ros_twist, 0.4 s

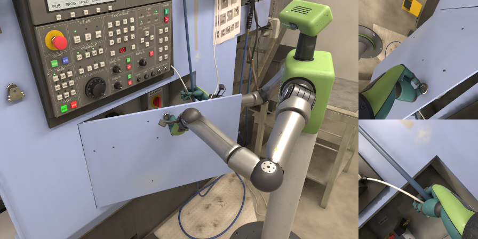R 590 -38 395, 79 61 -1, 59 -76 26, 0, tips 15 50 123, 22 55 127, 5 46 125, -12 47 122, -28 49 109. L 537 274 431, 67 -74 0, -3 -4 100, 0, tips 16 -40 124, 17 -54 125, 7 -45 63, -10 -43 56, -22 -42 51. Camera 99 1254 1069, 32 -80 -51, -93 -36 -1

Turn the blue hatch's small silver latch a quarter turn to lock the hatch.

right_twist: {linear: {x: -0.082, y: -0.061, z: 0.051}, angular: {x: 0.02, y: -0.06, z: -0.12}}
right_gripper: {position: 0.000}
right_thumb: {thumb_x: 0.000, thumb_y: 0.000, thumb_z: 0.000}
right_index: {index_x: 0.000, index_y: 0.000, index_z: 0.000}
right_middle: {middle_x: 0.000, middle_y: 0.000, middle_z: 0.000}
right_ring: {ring_x: 0.000, ring_y: 0.000, ring_z: 0.000}
right_little: {little_x: 0.000, little_y: 0.000, little_z: 0.000}
left_twist: {linear: {x: 0.000, y: 0.000, z: 0.000}, angular: {x: 0.00, y: 0.00, z: 0.00}}
left_gripper: {position: 0.000}
left_thumb: {thumb_x: 0.000, thumb_y: 0.000, thumb_z: 0.000}
left_index: {index_x: 0.000, index_y: 0.000, index_z: 0.000}
left_middle: {middle_x: 0.000, middle_y: 0.000, middle_z: 0.000}
left_ring: {ring_x: 0.000, ring_y: 0.000, ring_z: 0.000}
left_little: {little_x: 0.000, little_y: 0.000, little_z: 0.000}
